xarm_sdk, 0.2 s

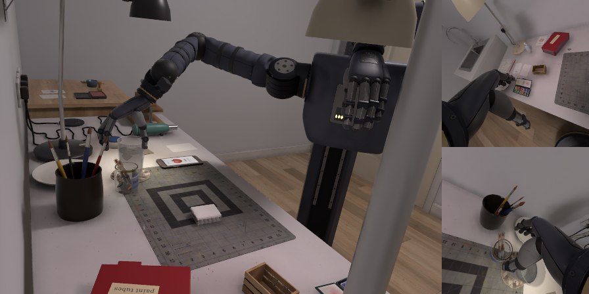R 409 -584 133, 11 8 -99, 58 -82 0, 84, tips 15 -3 124, 21 96 125, 4 96 125, -12 97 122, -28 96 107. L 437 -57 310, 0 0 -100, -100 0 0, 96, tips 15 12 123, 21 -106 124, 4 -106 125, -13 -107 122, -28 -104 102. Camera 1129 -154 454, -91 -21 -35, -27 96 11
right.set_servo_cartesian([408.7, -584.5, 132.7, -180.0, -7.8, 35.3])
right.set_gripper_position(741)
right.move_thumb(15.2, -2.6, 124.3)
right.move_index(21.0, 95.9, 125.5)
right.move_middle(4.0, 96.3, 125.3)
right.move_ring(-12.4, 97.0, 121.6)
right.move_little(-27.7, 95.9, 106.6)
left.set_servo_cartesian([437.4, -57.1, 310.5, -180.0, -0.1, -89.9])
left.set_gripper_position(850)
left.move_thumb(15.0, 12.0, 123.1)
left.move_index(21.1, -105.6, 124.2)
left.move_middle(4.0, -106.2, 125.3)
left.move_ring(-12.6, -106.9, 121.5)
left.move_little(-28.2, -104.4, 102.2)

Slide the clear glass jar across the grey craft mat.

right.set_servo_cartesian([411.6, -581.6, 101.1, -179.9, -7.8, 35.3])
right.set_gripper_position(744)
right.move_index(21.0, 96.6, 125.0)
right.move_middle(4.0, 97.0, 125.3)
right.move_little(-27.9, 97.6, 106.3)
left.set_servo_cartesian([437.5, -57.3, 310.3, -180.0, -0.1, -89.9])
